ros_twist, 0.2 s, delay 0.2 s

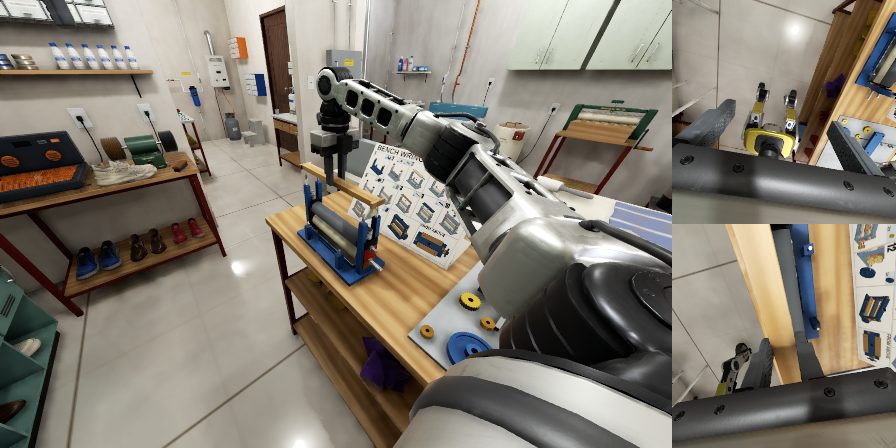R 530 -409 261, 0 -1 -100, -4 -100 1, 27. L 405 15 531, 0 0 -100, 0 -100 0, 110. Base. Head -40 34. Camera 109 -57 493, 63 -53 -57, -64 -77 0

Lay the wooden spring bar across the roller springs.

right_twist: {linear: {x: 0.000, y: 0.000, z: 0.000}, angular: {x: 0.00, y: 0.00, z: 0.00}}
right_gripper: {position: 0.021}
left_twist: {linear: {x: 0.000, y: 0.000, z: 0.000}, angular: {x: 0.00, y: 0.00, z: 0.00}}
left_gripper: {position: 0.110}
cmd_vel: {linear: {x: 0.015, y: -0.001}, angular: {z: 0.00}}
head: {pan: 0.00, tilt: 0.00}
